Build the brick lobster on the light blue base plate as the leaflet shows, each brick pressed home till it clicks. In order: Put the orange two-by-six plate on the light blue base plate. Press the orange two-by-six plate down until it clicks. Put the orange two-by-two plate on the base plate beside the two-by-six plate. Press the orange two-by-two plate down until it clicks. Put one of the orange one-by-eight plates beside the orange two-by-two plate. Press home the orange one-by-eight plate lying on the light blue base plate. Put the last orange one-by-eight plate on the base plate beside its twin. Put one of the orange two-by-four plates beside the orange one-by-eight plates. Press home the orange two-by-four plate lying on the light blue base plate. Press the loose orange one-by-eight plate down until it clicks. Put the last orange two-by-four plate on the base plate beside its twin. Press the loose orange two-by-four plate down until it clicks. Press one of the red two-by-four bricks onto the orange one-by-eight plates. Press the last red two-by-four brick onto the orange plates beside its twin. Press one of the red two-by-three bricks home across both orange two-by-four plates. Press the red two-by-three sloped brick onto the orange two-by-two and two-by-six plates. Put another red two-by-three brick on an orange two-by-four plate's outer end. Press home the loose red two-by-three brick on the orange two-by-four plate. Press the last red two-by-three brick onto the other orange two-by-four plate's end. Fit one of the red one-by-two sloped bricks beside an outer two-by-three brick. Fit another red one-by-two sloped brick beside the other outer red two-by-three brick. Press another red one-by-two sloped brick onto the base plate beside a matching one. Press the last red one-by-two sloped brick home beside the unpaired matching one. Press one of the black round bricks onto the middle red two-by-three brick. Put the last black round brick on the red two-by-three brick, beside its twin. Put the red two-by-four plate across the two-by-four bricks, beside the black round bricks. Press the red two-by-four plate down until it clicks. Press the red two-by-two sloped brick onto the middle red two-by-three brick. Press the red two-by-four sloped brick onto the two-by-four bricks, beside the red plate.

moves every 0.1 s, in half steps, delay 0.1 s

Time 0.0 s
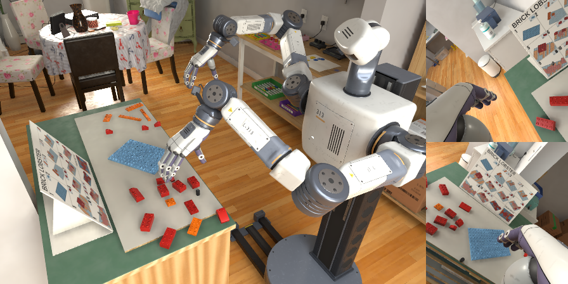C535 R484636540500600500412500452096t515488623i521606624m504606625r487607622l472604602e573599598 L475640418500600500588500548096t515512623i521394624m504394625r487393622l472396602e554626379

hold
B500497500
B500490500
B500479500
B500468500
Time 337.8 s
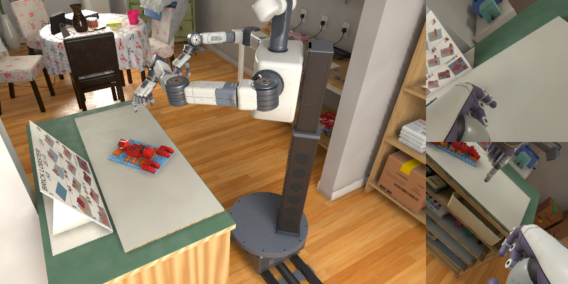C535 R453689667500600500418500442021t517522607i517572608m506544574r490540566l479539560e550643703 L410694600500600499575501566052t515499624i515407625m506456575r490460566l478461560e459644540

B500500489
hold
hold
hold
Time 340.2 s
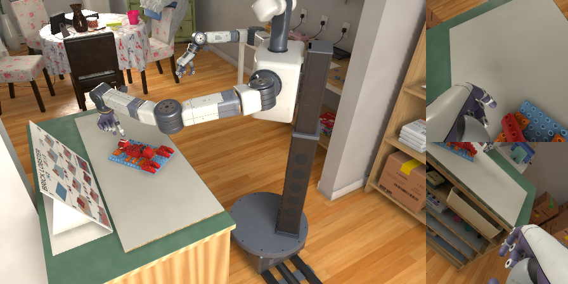C535 R455689669500600500417500444021t517522607i517572608m506544574r490540566l479539560e553643704 L389698543536592483563463432052t515499624i515407625m506456575r490460566l478461560e456646492

L500500500
hold
L500502500
L505514497
L509528494501500502500
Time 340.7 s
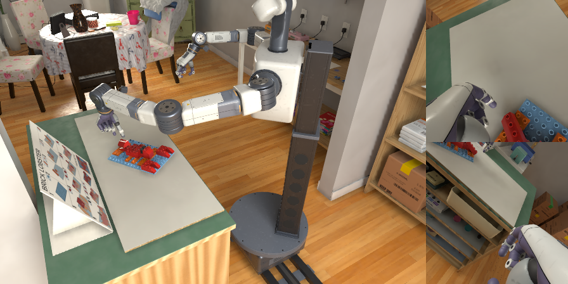C535 R455689669500600500417500444021t517522607i517572608m506544574r490540566l479539560e553643703 L389698543536592483564463432052t515499624i515407625m506456575r490460566l478461560e456646492

L512536493
L512534493
L511528495
L508520498
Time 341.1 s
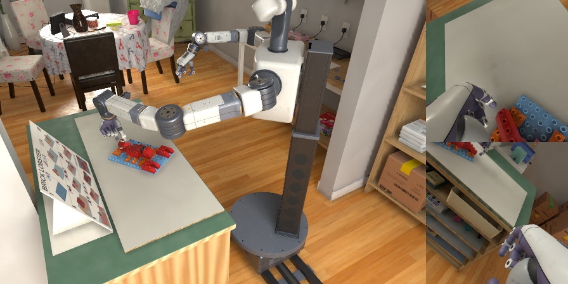C535 R455689669500600500417500444021t517522607i517572608m506544574r490540566l479539560e553643703 L391705541535592483564464432052t515499624i515407625m506456575r490460566l478461560e458650488

L504510499
hold
hold
hold
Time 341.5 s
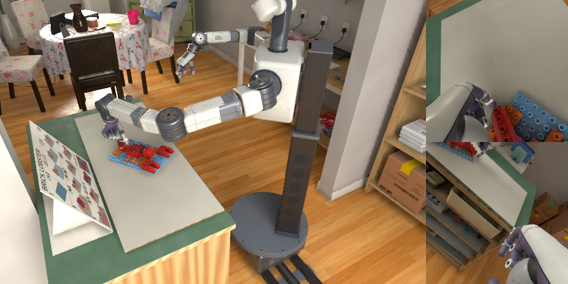C535 R455689669500600500417500444021t517522607i517572608m506544574r490540566l479539560e553643703 L393707541535592483564464432052t515499624i515407625m506456575r490460566l478461560e458651487

Lt500494500i500506500
hold
Lt500494500i500506500
Lt500495500i500506500
Lt500495500i500505500
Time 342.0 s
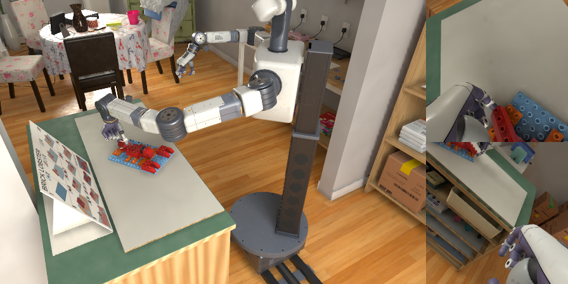C535 R455689669500600500417500444021t517522607i517572608m506544574r490540566l479539560e553643703 L393707541535592483564464432043t515493624i515414625m506456575r490460566l478461560e458651487

Lt500500501i500501500
Lt501493500i501507500m500500499r500499499l501500499
Lt501486499i501514499m500500497r500500497l501500497
Lt501480498i501519498
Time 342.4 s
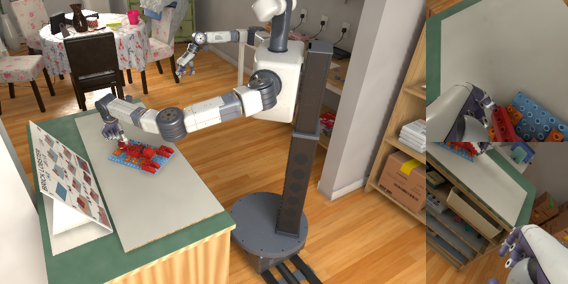C535 R455689669500600500417500444021t517522607i517572608m506544574r490540566l479539560e553643703 L393707541535592483564464432040t515491625i515416625m506456574r490460565l479461559e458651487

Lm500500497r500500497l501500497
L500490500t501480498i502521498m500500497r500500497
L500474500m500500497r500500497l500500498
L500464500m500500497r500500497l500500498
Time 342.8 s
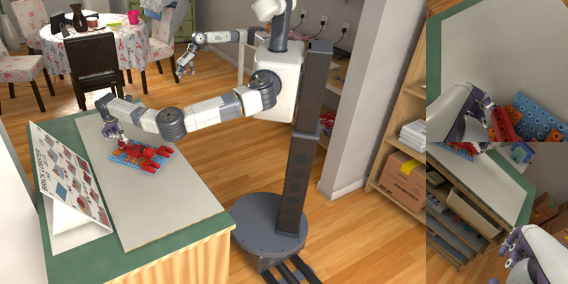C535 R455689669500600500417500444021t517522607i517572608m506544574r490540566l479539560e553643703 L393706541535592483564464432038t515490625i515417625m506456570r490460561l479461555e458651487

L500466500
L500476500i502520497m500500497r500499497l500499498
L500490500
Lm500500497l500499498
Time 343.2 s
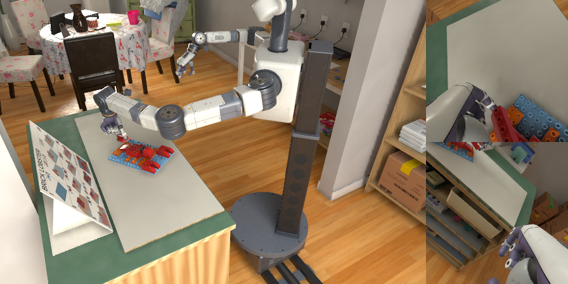C535 R455689669500600500417500444021t517522607i517572608m506544574r490540566l479539560e553643703 L393700541535592483564464432038t515490625i515418625m506456566r491460558l479460553e458648487

Lr499499499
hold
L504496499502510501500m500499498r500499499l500499499
L509490495504528507500
L518488489510548514500e510500468
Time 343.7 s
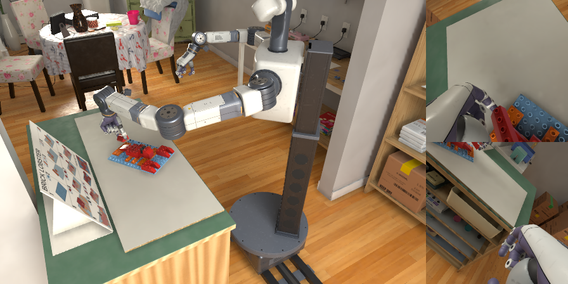C535 R455689669500600500417500444021t517522607i517572608m506544574r490540566l479539560e553643703 L393700541534593483562464430039t515491625i515418625m506456563r490459557l478459551e458648486

L527490484515564517500r499498499e519502456
L530492482517572518500
L530496480521576515500
L532500479522578513500
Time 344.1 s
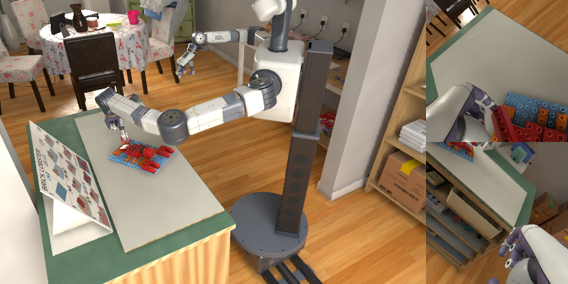C535 R455689669500600500417500444021t517522607i517572608m506544574r490540566l479539560e553643703 L397698538515597481530478407039t515491625i515418625m506455562r490457556l478458551e461649478

L531504477523578510500
L527506478522568506500
L524508481521558503500
L517512487515540500500
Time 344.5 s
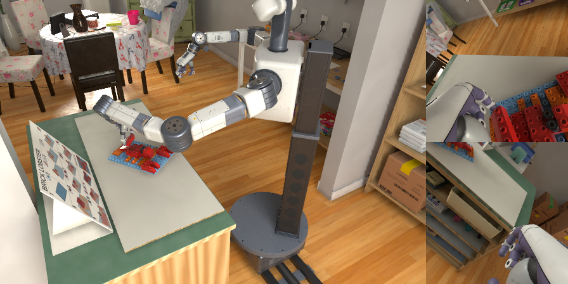C535 R455689669500600500417500444021t517522607i517572608m506544574r490540566l479539560e553643703 L403698534499600494477494403039t515491625i515418625m506455562r490457555l478458551e464653474

L511520493506520498500
L505518497502508499500
L501510498500502500500
hold
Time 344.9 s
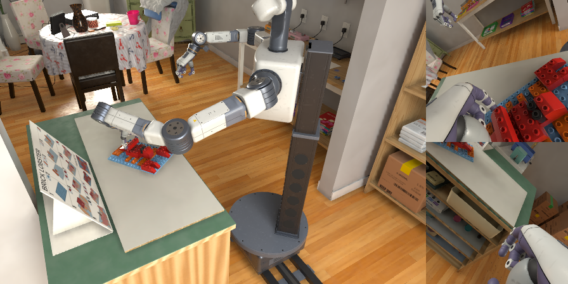C535 R455689669500600500417500444021t517522607i517572608m506544574r490540566l479539560e553643703 L405701532499600502459501409039t515491625i515418625m506455562r490457556l478458551e464655475

hold
hold
L502504501498500499500
L502508501496498499500
L502508499498498499500
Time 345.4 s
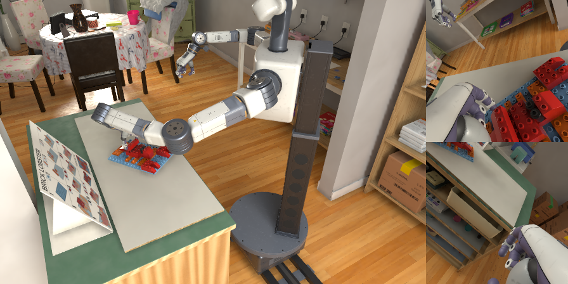C535 R455689669500600500417500444021t517522607i517572608m506544574r490540566l479539560e553643703 L406702532499600501459500409039t515491625i515418625m506455562r490457555l478458551e464656475

hold
L502502499
L502502499
L502504499
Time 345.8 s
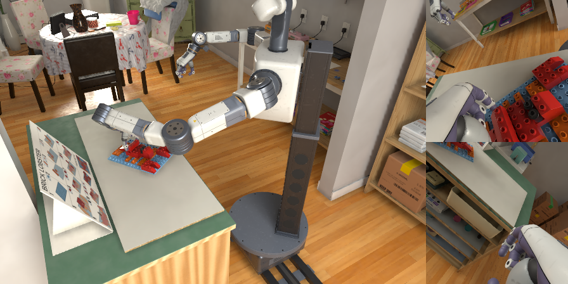C535 R455689669500600500417500444021t517522607i517572608m506544574r490540566l479539560e553643703 L406703532500600500460500409039t515491625i515418625m506455562r490457555l478458551e464656475

L502506499
L500506500
L500506500e499494498
hold
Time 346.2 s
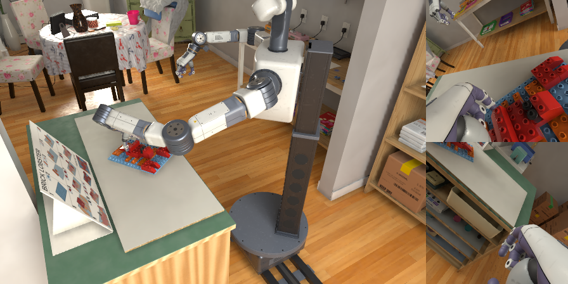C535 R455689669500600500417500444021t517522607i517572608m506544574r490540566l479539560e553643703 L406704532500600500460500409039t514491625i515418625m506455562r490457555l478458551e465656475

hold
hold
L500508500t503472496i502526496
L499514498t503471495i502527495
L499520498
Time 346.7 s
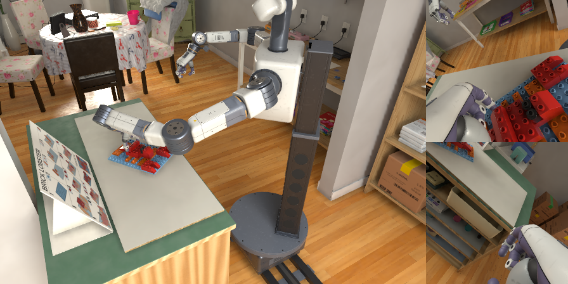C535 R455689669500600500417500444021t517522607i517572608m506544574r490540566l479539560e553643703 L406704532500600500460500408039t515491625i515418625m506455562r490457556l478458551e465656475

L500524500t503471495
L500524500
hold
hold
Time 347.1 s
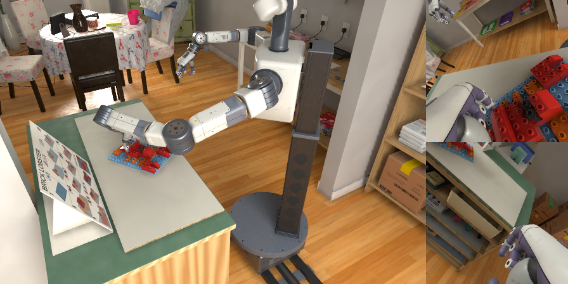C535 R455688669500600500417500444021t517522607i517572608m506544574r490540566l479539560e553643703 L406705532499600500460500409039t515491624i515419625m506455562r490457556l478458551e465656475

L499528498t503466494i504531493
L499532498t503465493i504532492
L498534499
L499536498i503532493
L499540498
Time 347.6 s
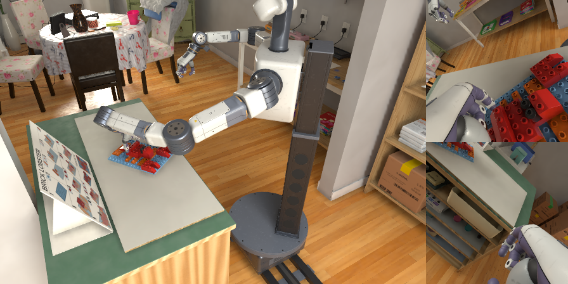C535 R455688669500600500417500444021t517522607i517572608m506544574r490540566l479539560e553643703 L406706532499600500460500408039t515491624i516419625m506455562r490457556l478458551e465656475

L499544496
L499542498496500499500
L499532498494500500500
hold
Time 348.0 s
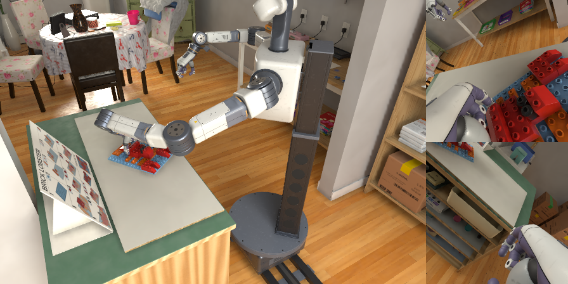C535 R455689669500600500417500444021t517522607i517572608m506544574r490540566l479539560e553643703 L406709532499600499460499408038t515490624i516419625m506455562r490457556l478458551e465658475

hold
hold
hold
L499510498t501482498i501517498
L499502498t500501500i500501500
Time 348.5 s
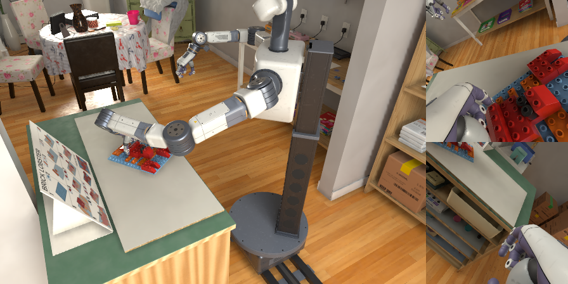C535 R455688669500600500417500444021t517522607i517572608m506544574r490540566l479539560e553643703 L406709532499600498460498408038t514491624i515419625m506455562r490457556l478458551e465658475

L498500499t500502500i500498500
L498496499t500504500i500496500
L500478500t500508500i500492500m500501503r500501502l500501501
L502454499t501505500i500492500m500501507r501504503l501502505
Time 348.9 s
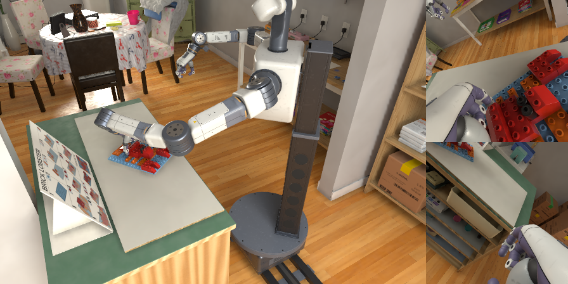C535 R455689669500600500417500444021t517522607i517572608m506544574r490540566l479539560e553643703 L406709532499600497460497409043t514493624i515415625m506455562r490457556l478458551e465657475

L505430497500490500500t501502500i500496500m500502507r500501505l500501504
L514420490500476500500t501499500m500500506r500501504l501502504
L527426478500454500500i500501500m500500505r500500506l501501504e540470425
L541438466502434499500t500499500l501500504e563470402
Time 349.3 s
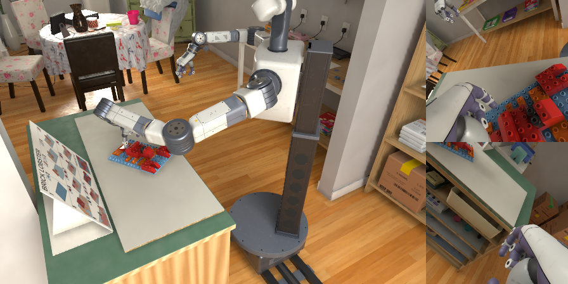C535 R455689669500600500417500444021t517522607i517572608m506544574r490540566l479539560e553643703 L408696531499600497467497406050t515498624i515408625m506457570r490459560l478460555e466653470

L547454460502424499500m500500502e580472398
L549460460502420499500r500500502l500500501
L550468462502420499500
L550468462502420501500m500500501
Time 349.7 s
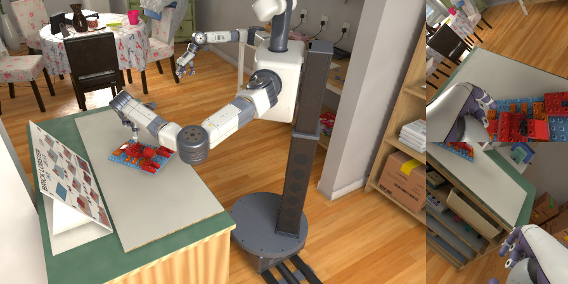C535 R455688669500600500417500444021t517522607i517572608m506544574r490540566l479539560e553643703 L417685523500600497519497402049t515497624i515409625m506457574r490460565l479461559e481646450

L552470461502422501500
L553470459502422499500
L551470459504424499500
L551466459502424499500
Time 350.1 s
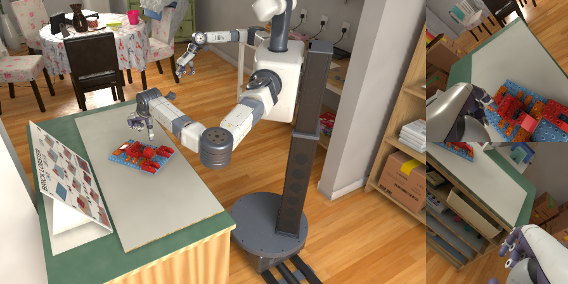C535 R455689669500600500417500444021t517522607i517572608m506544574r490540566l479539560e553643703 L428678514500600498570499429049t515497624i515409625m506457574r490460566l479461559e499639437

L546466465500436500500
L540466471500452500500
L525468479500472500500
L513474488
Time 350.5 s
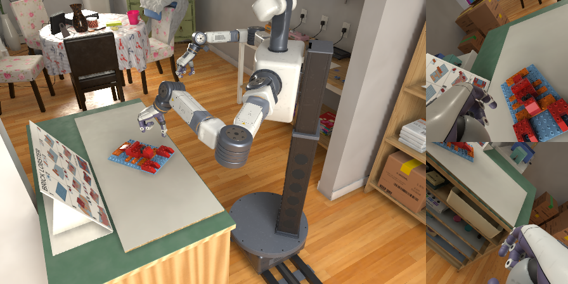C535 R455689669500600500417500444021t517522607i517572608m506544574r490540566l479539560e553643703 L438671506500600500595500468049t515497624i515409625m506457574r490460566l479461559e510634432

L505484495
hold
hold
hold
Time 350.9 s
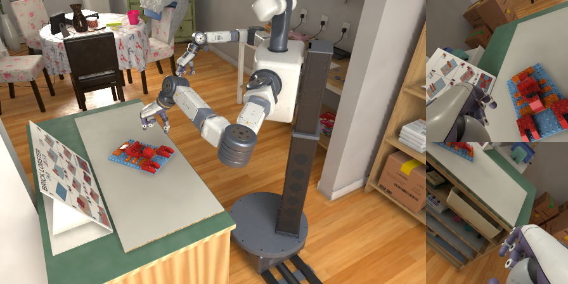C535 R455689669500600500417500444021t517522607i517572608m506544574r490540566l479539560e553643703 L439667505500600500596500472049t515497624i515409625m506457574r490460566l479461559e511633431

hold
hold
hold
hold
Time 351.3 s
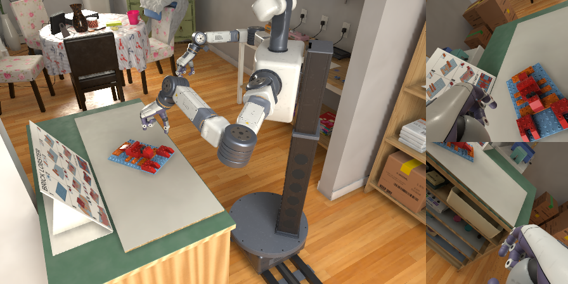C535 R455689669500600500417500444021t517522607i517572608m506544574r490540566l479539560e553643703 L439667505500600500596500472049t515497624i515409625m506457574r490460566l479461559e511633431

hold
hold
hold
hold
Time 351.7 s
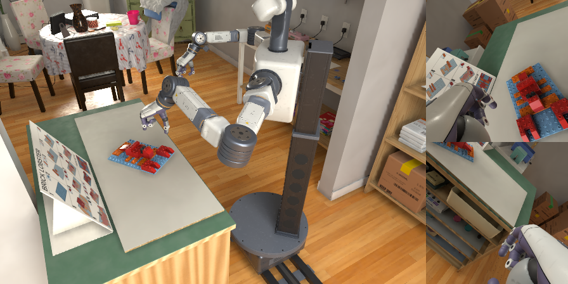C535 R455689669500600500417500444021t517522607i517572608m506544574r490540566l479539560e553643703 L439667505500600500596500472049t515497624i515409625m506457574r490460566l479461559e511633431

done
